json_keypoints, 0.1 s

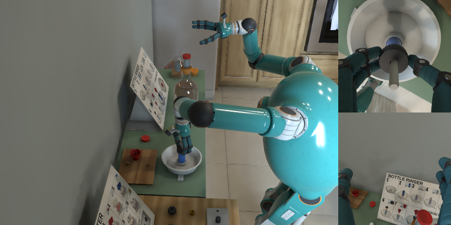R 522 -137 491, 83 55 -7, 55 -82 16, 126, tips 0 -75 146, 12 74 147, -12 74 147. L 462 206 94, 0 0 -100, 81 -59 0, 37, tips 0 27 146, 12 -27 146, -12 -27 146. Base. Camera -62 1506 1269, 34 -75 -57, -91 -40 -1
{"right": {"points": [422.2, -202.8, 499.9, 481.5, -77.0, 479.5, 562.5, -196.4, 502.7], "thumb": [0.0, -74.9, 145.6], "index": [11.5, 73.6, 146.7], "middle": [-11.5, 73.6, 146.7]}, "left": {"points": [462.2, 205.9, 214.2, 485.4, 189.5, 94.3, 439.6, 222.5, 94.2], "thumb": [0.0, 27.0, 145.5], "index": [11.5, -26.6, 146.3], "middle": [-11.5, -26.6, 146.3]}, "base": [0.0, 0.0, 0.000]}

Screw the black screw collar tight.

{"right": {"points": [421.7, -202.9, 499.8, 481.0, -77.2, 479.4, 562.0, -196.6, 502.7]}, "left": {"points": [461.0, 205.8, 214.3, 470.7, 186.9, 94.4, 451.9, 224.4, 94.3], "thumb": [0.0, 11.5, 140.8], "index": [11.5, -16.5, 143.8], "middle": [-11.5, -15.1, 143.6]}}
